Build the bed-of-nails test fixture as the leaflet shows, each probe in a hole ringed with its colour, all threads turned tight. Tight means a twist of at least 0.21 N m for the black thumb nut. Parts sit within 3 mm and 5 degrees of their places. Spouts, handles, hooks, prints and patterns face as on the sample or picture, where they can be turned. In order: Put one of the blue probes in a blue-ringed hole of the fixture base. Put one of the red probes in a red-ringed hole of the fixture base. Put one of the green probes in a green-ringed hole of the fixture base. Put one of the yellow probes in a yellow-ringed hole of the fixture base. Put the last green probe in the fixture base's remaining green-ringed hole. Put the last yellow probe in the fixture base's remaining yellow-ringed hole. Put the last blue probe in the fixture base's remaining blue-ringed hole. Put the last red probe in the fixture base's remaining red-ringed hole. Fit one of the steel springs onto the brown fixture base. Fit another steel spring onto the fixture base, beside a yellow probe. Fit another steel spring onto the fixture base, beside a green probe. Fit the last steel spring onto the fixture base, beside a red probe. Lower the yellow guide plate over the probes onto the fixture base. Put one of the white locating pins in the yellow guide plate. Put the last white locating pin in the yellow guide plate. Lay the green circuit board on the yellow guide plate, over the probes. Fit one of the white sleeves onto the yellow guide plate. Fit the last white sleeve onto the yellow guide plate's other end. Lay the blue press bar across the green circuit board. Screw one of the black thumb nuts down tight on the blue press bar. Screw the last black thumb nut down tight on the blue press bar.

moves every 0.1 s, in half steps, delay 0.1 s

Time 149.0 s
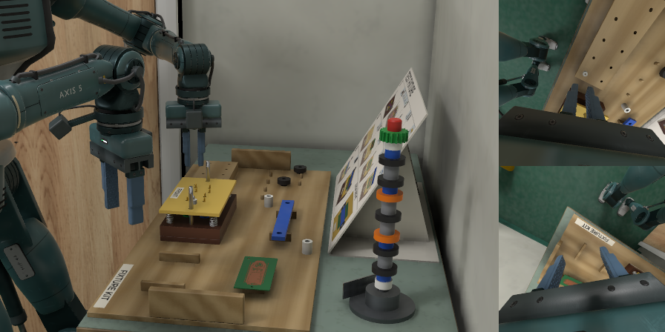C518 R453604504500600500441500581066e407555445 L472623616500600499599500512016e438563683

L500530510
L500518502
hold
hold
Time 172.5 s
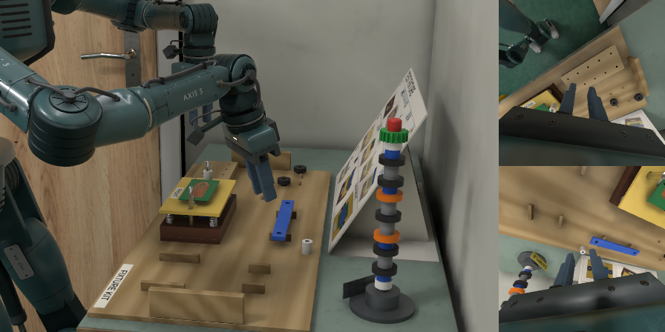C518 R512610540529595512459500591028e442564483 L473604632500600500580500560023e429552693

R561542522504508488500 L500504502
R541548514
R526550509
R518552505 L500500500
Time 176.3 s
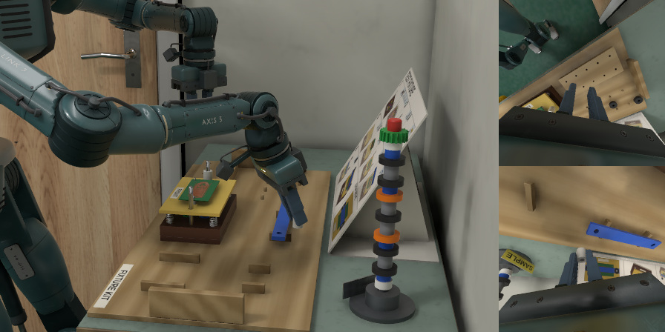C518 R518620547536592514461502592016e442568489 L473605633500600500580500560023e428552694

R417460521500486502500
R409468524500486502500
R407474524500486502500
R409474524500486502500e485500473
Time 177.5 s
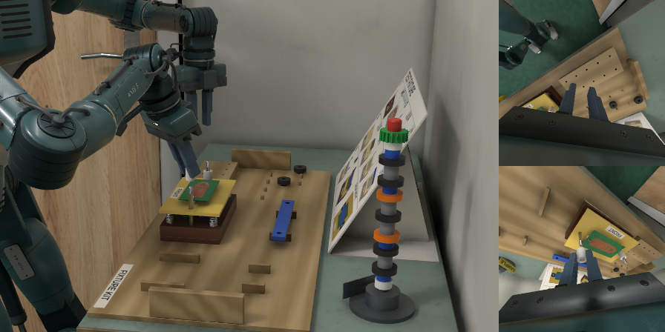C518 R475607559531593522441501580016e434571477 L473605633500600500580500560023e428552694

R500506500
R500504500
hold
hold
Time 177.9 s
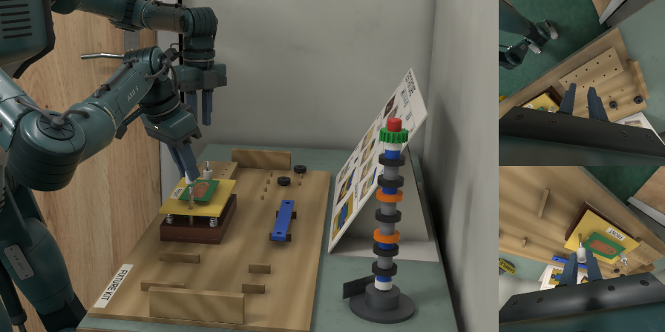C518 R474608559531593522441501580016e434572477 L473605633500600500580500560023e428552694

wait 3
R500502500
R500508502
R500510502
R502510502
R502510500
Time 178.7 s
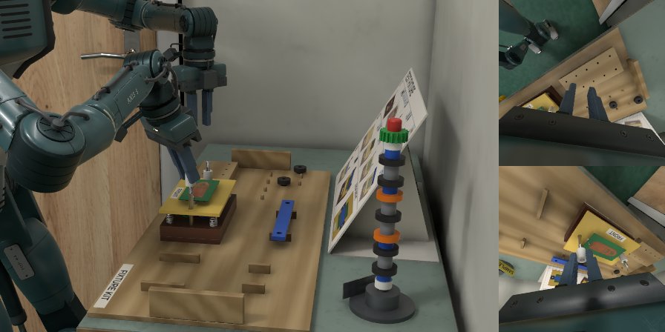C518 R475610559531593522441501580016e433572477 L473605633500600500580500560023e428552694

R500510500
R500510500
R500512500
R500512500
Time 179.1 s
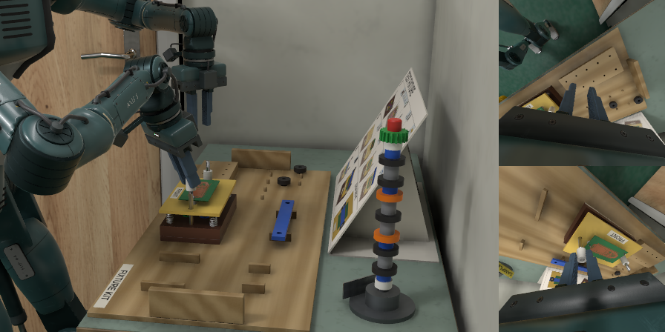C518 R475612559531593522441501580016e432573477 L473605633500600500580500560023e428552694

R500510500
R500510500
R500512500
R500500500
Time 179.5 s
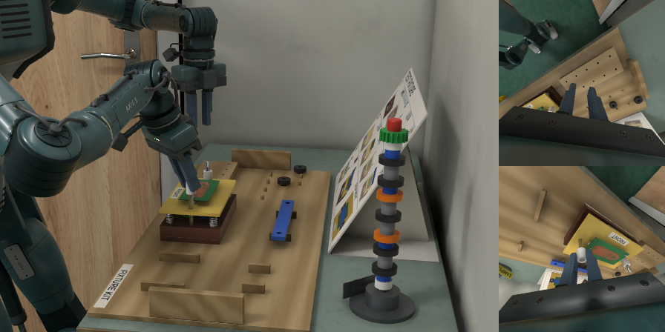C518 R475613559532592522441501580016e432574477 L473605633500600500580500560023e428551694

hold
hold
hold
hold
hold
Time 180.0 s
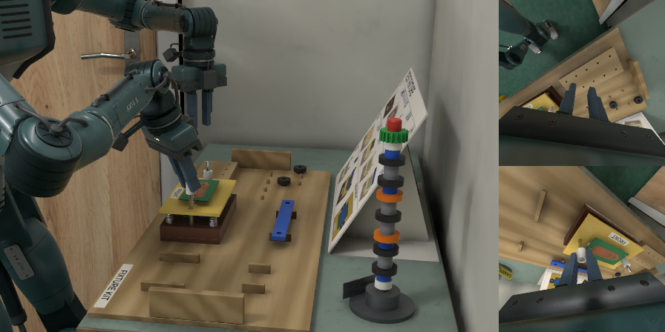C518 R475613559531593521441501580016e432574478 L473605633500600500580500560023e428552694

hold
R498502500
hold
R500502498
R500502498
hold
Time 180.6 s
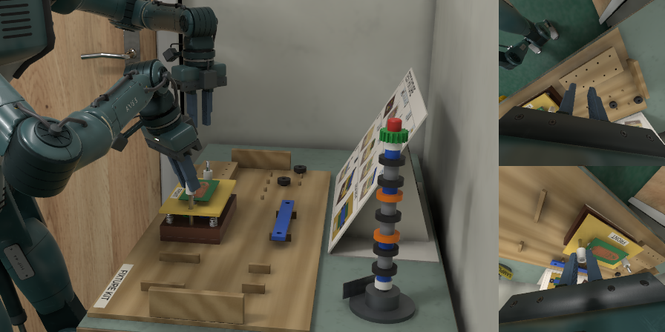C518 R475613559531593522441501580016e432574477 L473605633500600500580500560023e428552694

hold
R500502500
R500504500
R500508500
R500510500
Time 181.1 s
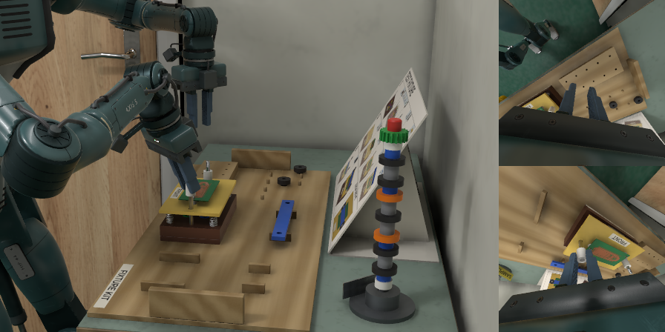C518 R475614559531593522441501580016e432574477 L473605633500600500580500560023e428552694

R500510500
R500510500
R500510500
R500512500
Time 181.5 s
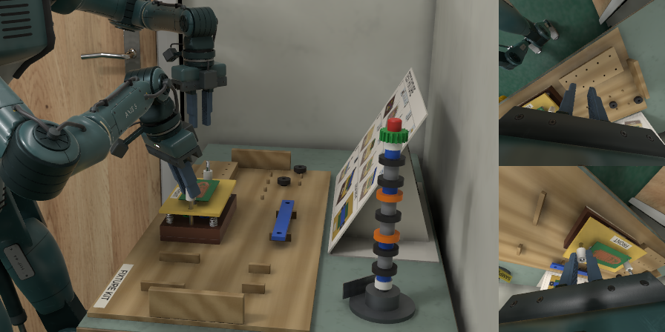C518 R475617559531593522441501580016e431575477 L473605633500600500580500560023e428552694

R500512500
R500510500
R500510500
R500510500
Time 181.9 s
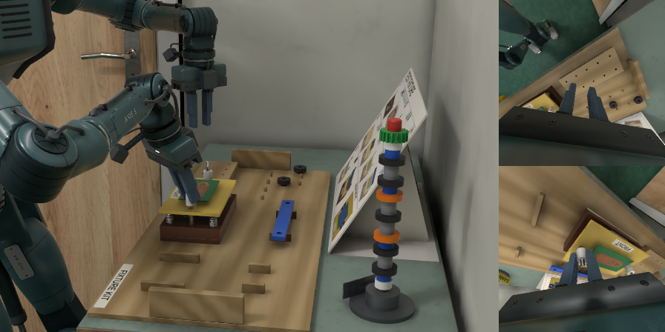C518 R475619559531593521441501580016e430576478 L473605633500600500580500560023e428552694

R500510502
R500508502
hold
hold
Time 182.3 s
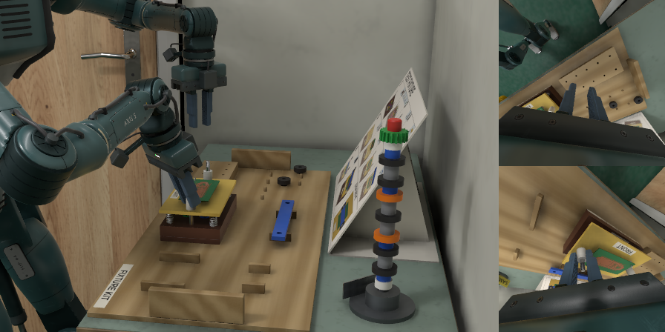C518 R475621559531593522441501580016e430577478 L473605633500600500580500560023e428552694

R500502500500500500510
R500502500500500500507
hold
hold
R500494500 L502498498500502500513
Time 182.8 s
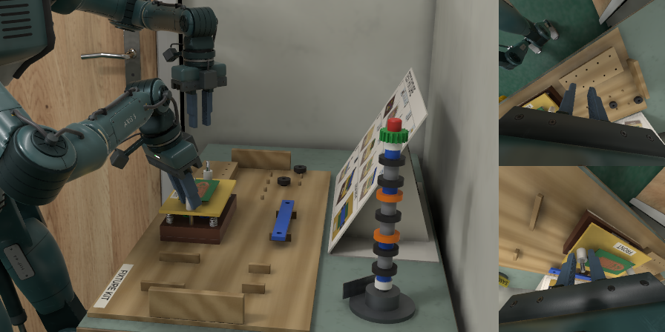C518 R475621559531593522441501580023e430577478 L473605633500600500580500560023e428552694

R500482500 L506490492500506500500
R498464496 L517486477500512500500
R493440484 L536496455500520500500
R487430466498500504500 L549506434502528500500
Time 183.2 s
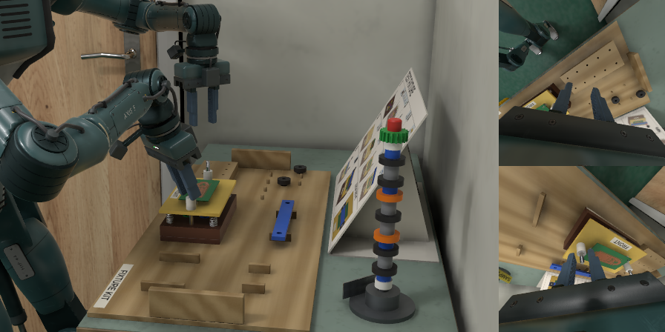C518 R474613558531592522441501580023e431574476 L478604628500600500585500552036e434555689

R474444443492500512500 L557510422502532500500
R465466425487500519500 L561512420500532500500
R461482417483500523500 L561512420500532498500
R459490414483500523500e478468451 L561512420500532498500
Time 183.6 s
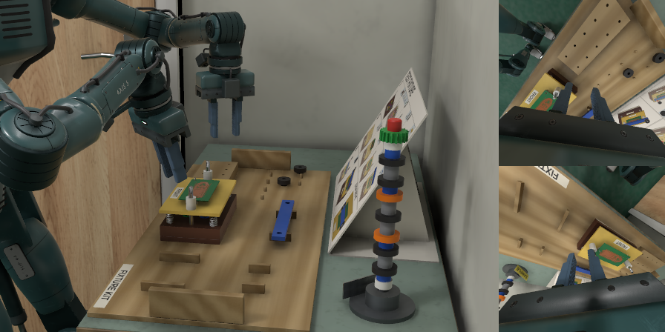C518 R467604543520597513441501581023e429567467 L491606610500600500595500530036e449562672

R459494414485500523500 L563512419500532498500
R459494418485500521500 L563512419500534498500
R463496427487500519500 L561514420500534500500
R472500443489500514500 L559518422498532500500
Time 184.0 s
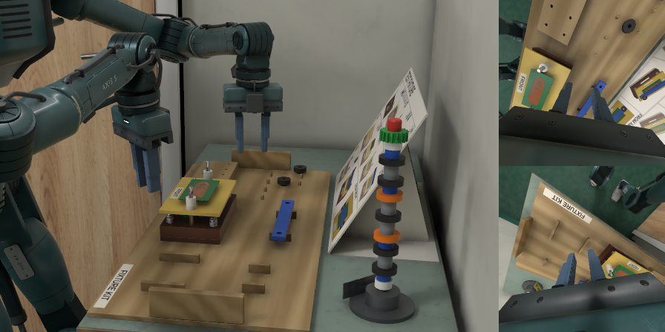C518 R458602525505600503441500581023e422562457 L504609592499600501600501504036e461563652

R485510465494500508500 L555528430498530498500
R493514484498500504500 L548538440500526498500
R498510496 L534546457500514498500
L523550473498504498500
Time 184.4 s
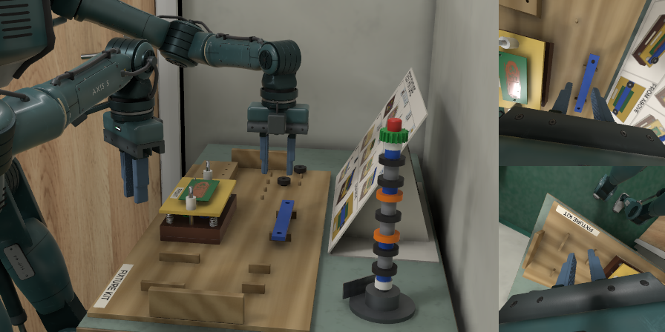C518 R456604520501600500441500581023e419561455 L514617579499600500599501486036e465562635

L513554485498502498500
L508552490
L504542494
L502528498
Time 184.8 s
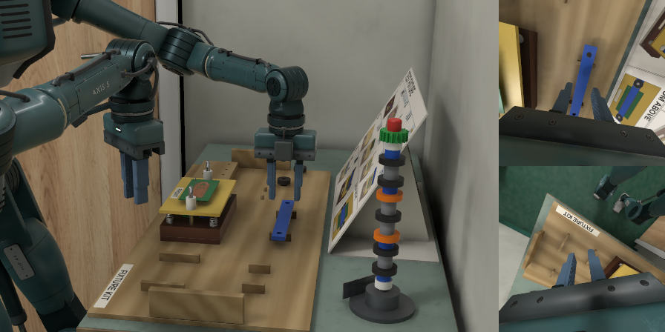C518 R456604520501600500441500581023e419561455 L516628576500600500599500485036e464566630

hold
L500502500
hold
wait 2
L500514500
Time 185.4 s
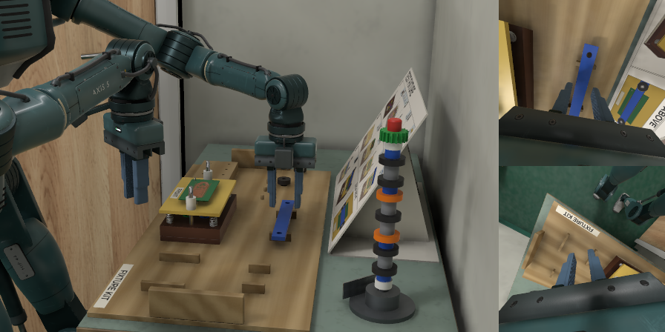C518 R456604520501600500441500581023e420561455 L516629576500600500599500485036e464566630

L500526500
L500528500500498500500
L500524500
L498514502
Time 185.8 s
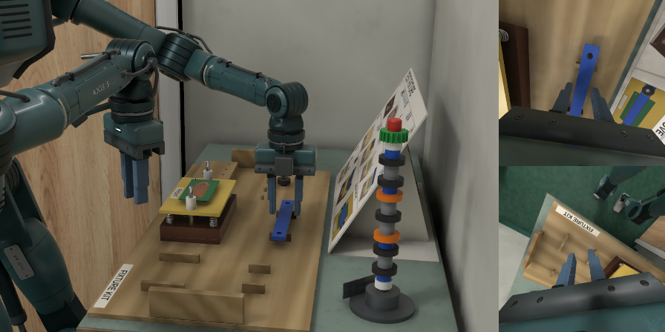C518 R456604520501600500441500581023e420561455 L516634576500600500599500486036e463568628

hold
hold
L502500500500500500480
hold
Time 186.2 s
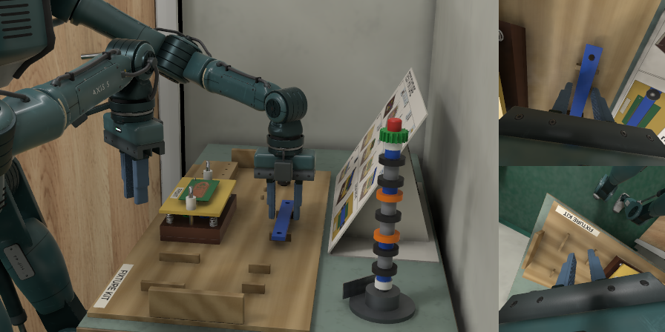C518 R456604520501600500441500581023e420561455 L516635576500600500599500486032e463568628

hold
hold
hold
hold
L498484500500500500490
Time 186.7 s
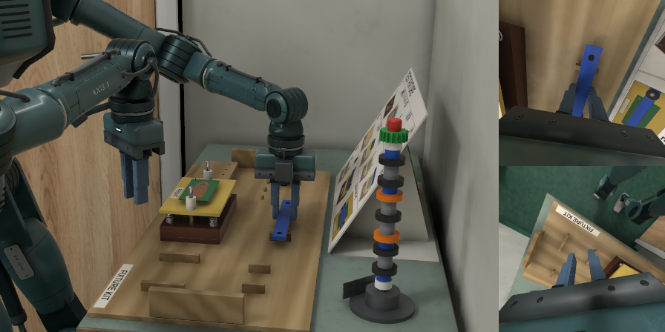C518 R456604520501600500441500581023e419561455 L516635576500600500599500486023e463568628

L496466500
L484442503e509480530
L468428505500500502500
L444432510
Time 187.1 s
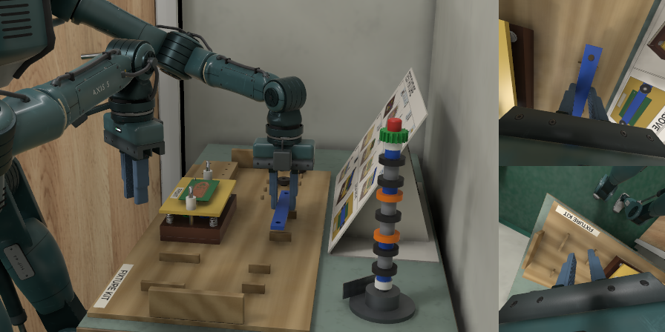C518 R456604520501600500441500581023e419561455 L514626576500600500599500486023e464565634

L424446511
L414460513
L410466514
L408468514
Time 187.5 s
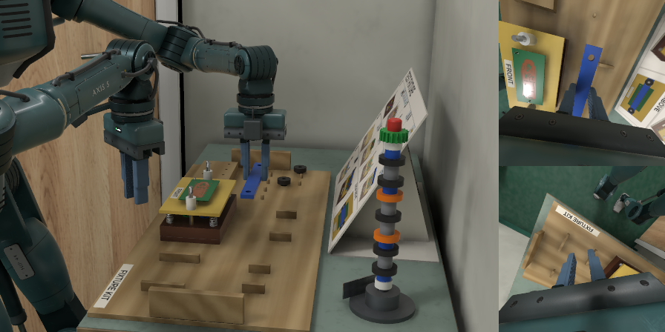C518 R456604520500600500441500581023e419561455 L497615579501600500599499486023e461566646

L413468515
L426478513
L440490510
L464504505
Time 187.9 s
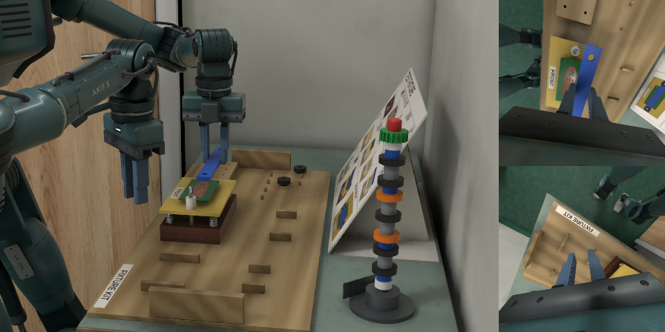C518 R456604520501600500441500581023e419561455 L479609582500600500599500486023e457568653

L486516503
L496516500
L500510500
L500504500
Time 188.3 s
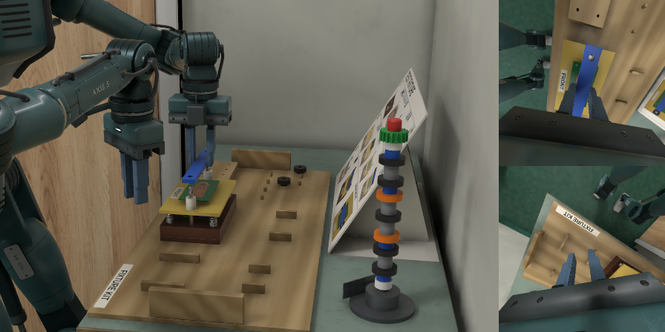C518 R456604520501600500441500581023e419561455 L477611583500600500599500486023e456569654

L500502500
hold
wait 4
L500502498
L500506498
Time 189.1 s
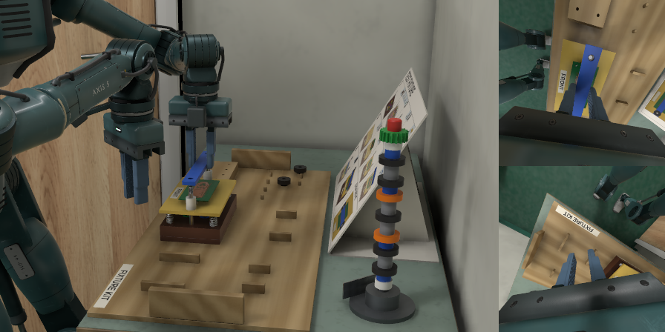C518 R456604520501600500441500581023e419561455 L477612583500600500599500486023e456570654

L500508498
L500508498
L500508498
L500508500
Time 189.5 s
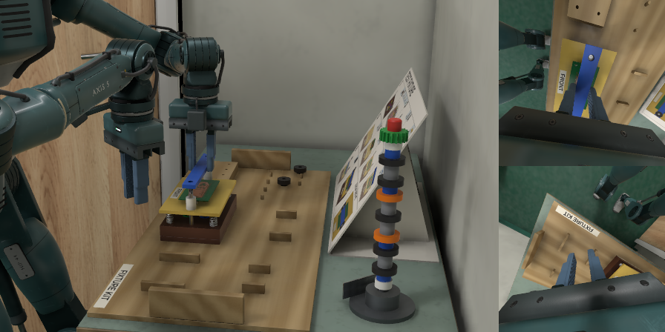C518 R456604520501600500441500581023e419561455 L477614582500600500599500486023e456570653

L500508500
L500510500
L500510500
L500510500
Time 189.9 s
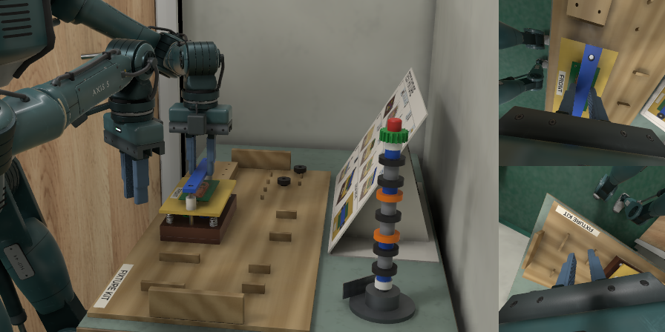C518 R456604520501600500441500581023e419561455 L477616582500600500599500486023e455571653

L498506500
hold
L498502500
L500502498
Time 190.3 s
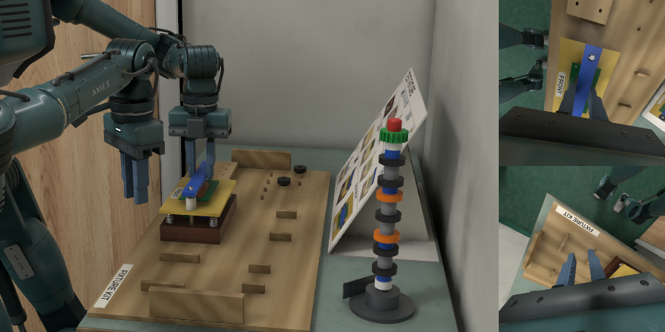C518 R456604520501600500441500581023e419561455 L477617582500600500599500486023e455571654

L502502498
L504502500
hold
L500502502
L500504502
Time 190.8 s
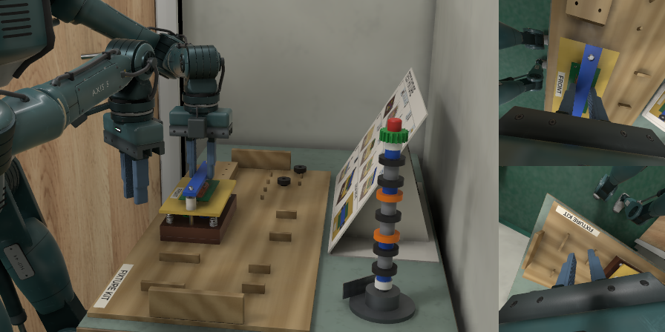C518 R456604520501600500441500581023e419561455 L477617582500600500599500486023e455571654

hold
L500504498
L498504498
L500506500
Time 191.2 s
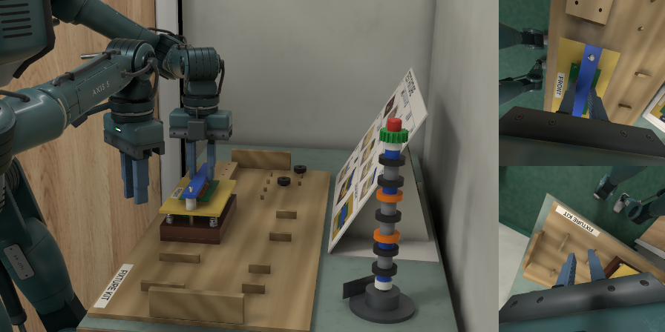C518 R456604520501600500441500581023e419561455 L477618582500600500599500486023e455572654

L500506500
L500504500
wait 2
L500502500500500500510
L500502500500500500509
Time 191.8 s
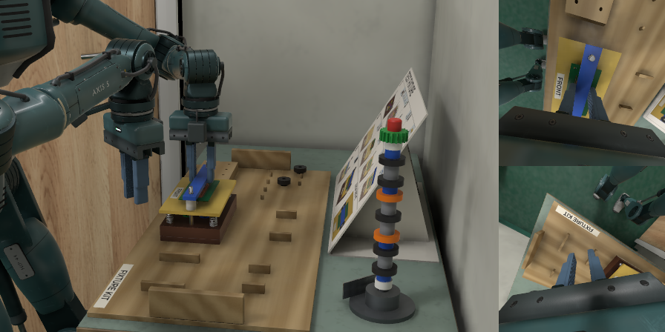C518 R456604520501600500441500581023e419561455 L477619582500600500599500486023e455572654

hold
hold
L500492502500498500508
L502476504500492500500
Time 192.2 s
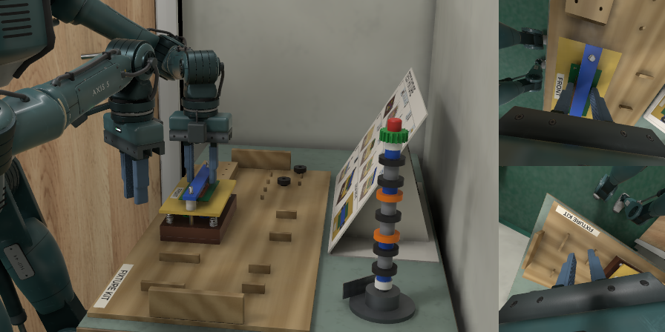C518 R456604520501600500441500581023e419561455 L477619582500600500599500486032e455572654

L517466519500484500500
L538468543500476500500
L552478562500470500500
L561490574500466500500
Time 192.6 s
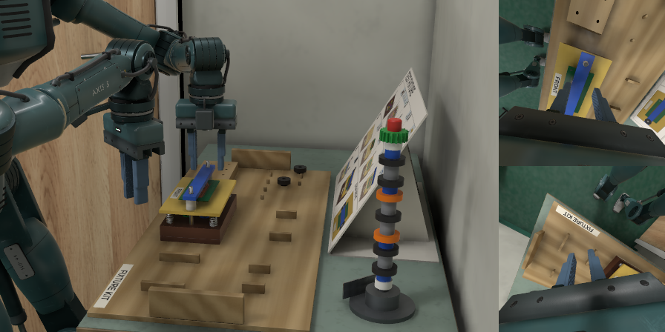C518 R456604520501600500441500581023e419561455 L483612589500600500600500501040e454568659

L563498578500466500500e490478542
L563500580500466500500
L563500578500466500500
L563500578500466500500
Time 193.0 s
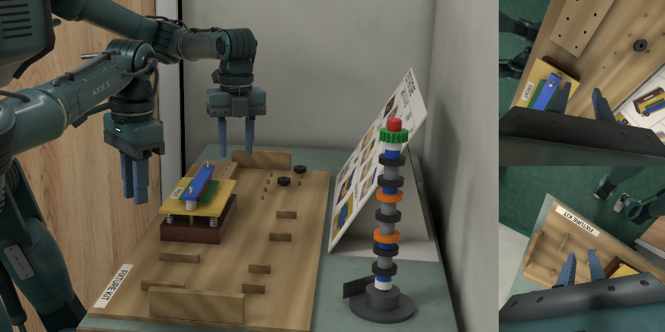C518 R456604520501600500441500581023e419561455 L496612606500600500596500527040e452564667

L565502579500466498500
L565508577500466498500
L559520570500470500500
L548534558500474500500
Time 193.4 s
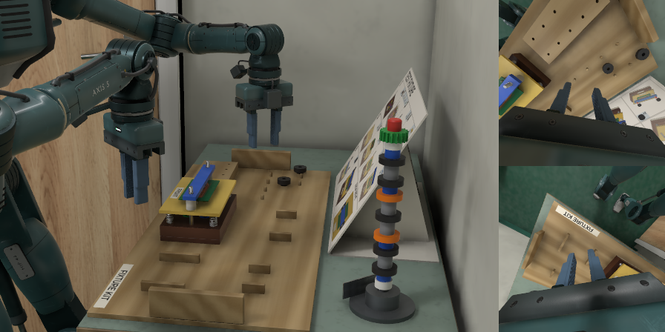C518 R456604520501600500441500581023e419561455 L511613623500600499586500551040e451562670

L536544545502482500500
L525548529
L517552519
L510554512500500498500
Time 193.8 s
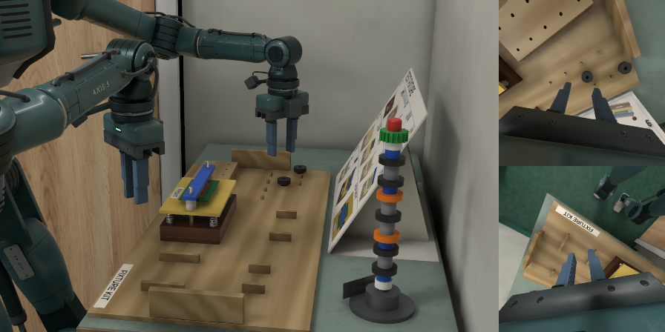C518 R456604520501600500441500581023e419561455 L518623632499600500580501560040e452564667

L506548506
L502536504
L500522500
L500508498
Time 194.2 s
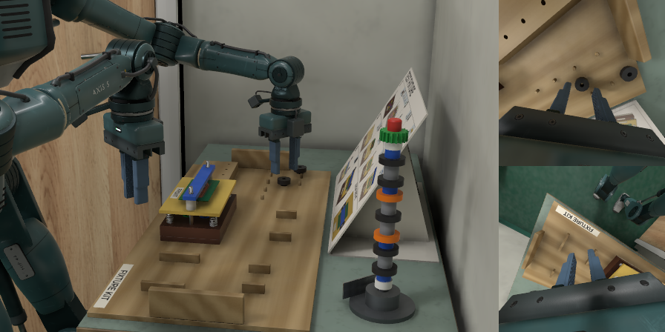C518 R456604520501600500441500581023e419561455 L519632634500600500580500560040e451567665

L500502500
hold
hold
hold
L500510500
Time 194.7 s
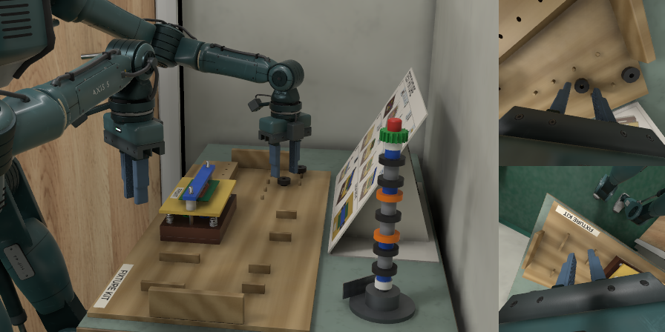C518 R456604520501600500441500581023e420561455 L519633634500600500580500560040e451567665

L500522500
L500524500
L500520502
hold
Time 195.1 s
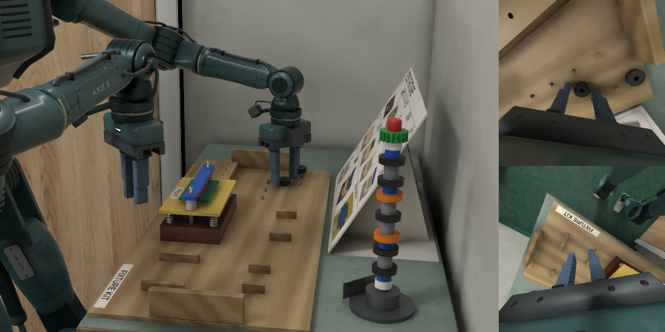C518 R456604520501600500441500581023e420561455 L519638634500600500580500560040e451569664

L500504500
L500500498500500500480
hold
hold
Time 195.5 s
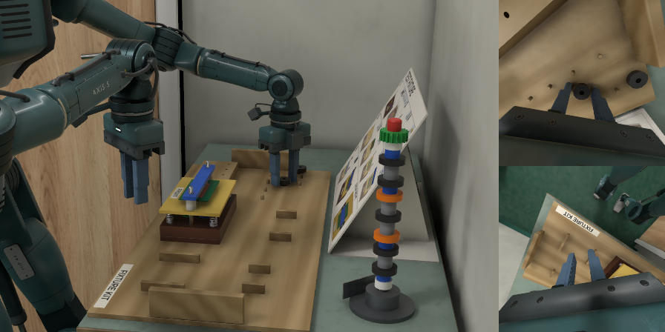C518 R456604520501600500441500581023e419561455 L519638634500600500580500560030e451569664

hold
hold
hold
L500484500
L496464498
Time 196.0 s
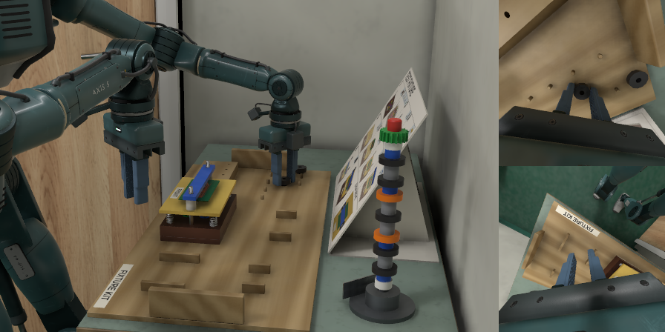C518 R456604520501600500441500581023e419561455 L519637634500600500580500560029e451569664

L488442490500492500500
L477430479500478500500e495478526
L467436471500452502500
L459450466500426502500
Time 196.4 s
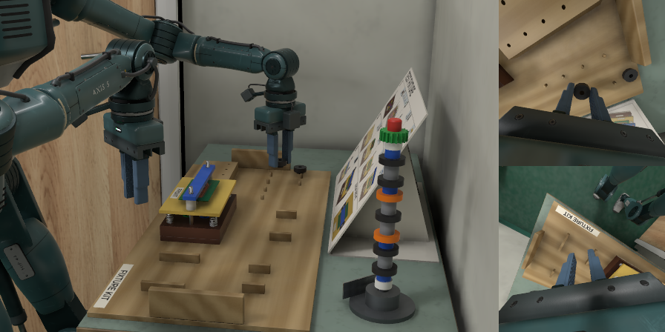C518 R456604520501600500441500581023e419561455 L514623629500600500567500574029e450565669

L454466462500416502500
L452472460498412500500
L452474458498412500500
L452476458500412502500
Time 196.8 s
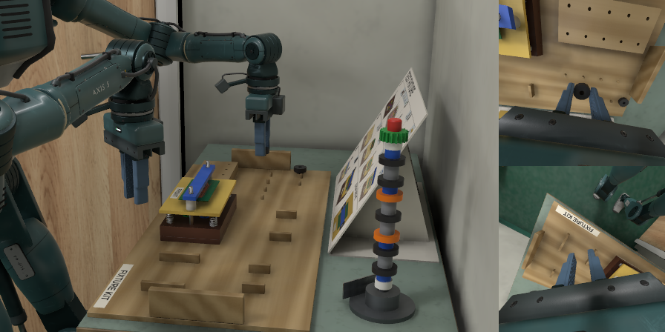C518 R456604520501600500441500581023e419561455 L504616621501600500508500600029e447568670

L450476456500412502500
L450474456500412500500e496516490
L452474456498410500500e504496498
L452476458498412502500e514474505
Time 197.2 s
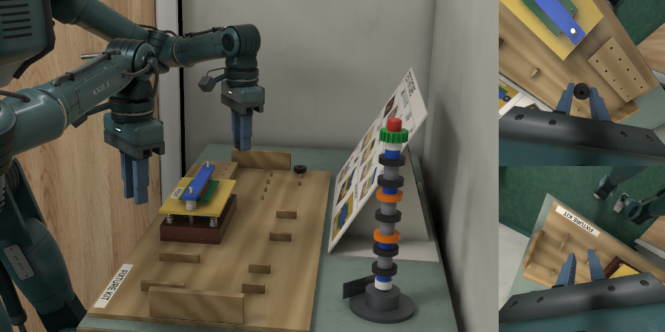C518 R456604520501600500441500581023e419561455 L493610611501600500444500583029e447571668

L452474458500412502500e518472503
L452474458500412500500e520470501
L456478462500420500500e518478497
L465484469498434502500e510498490
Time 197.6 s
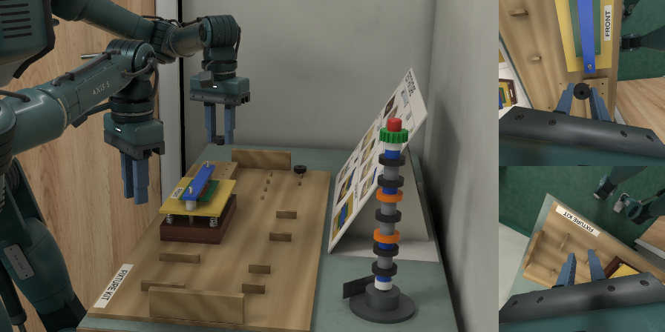C518 R456605520501600500441500581023e419561455 L483605602501600500406501533029e451565668

L477498479498460502500
L488510488500482500500
L494512496
L498508500
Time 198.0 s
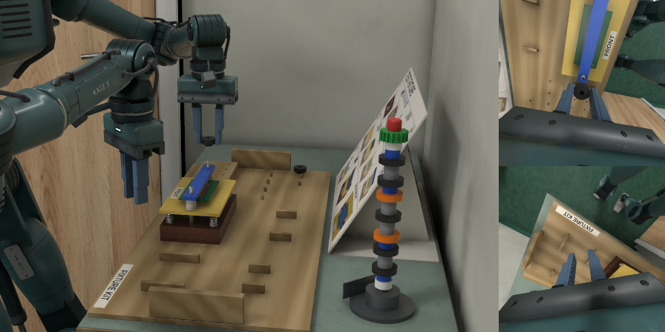C518 R456604520501600500441500581023e419561455 L479605599500600500401500515029e451567667

L500506500
hold
L500502500
hold
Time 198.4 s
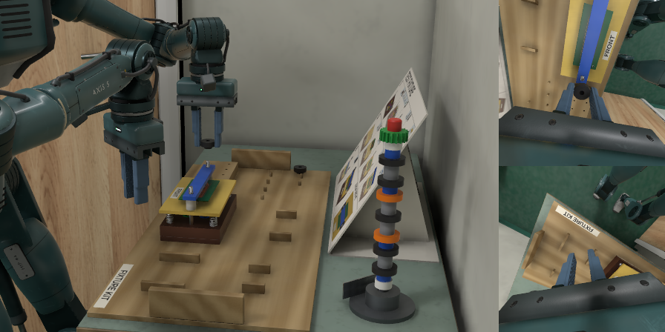C518 R456604520501600500441500581023e419561455 L479606599500600500401500515029e450567667

hold
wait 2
L502512494
L502524488
L500526488
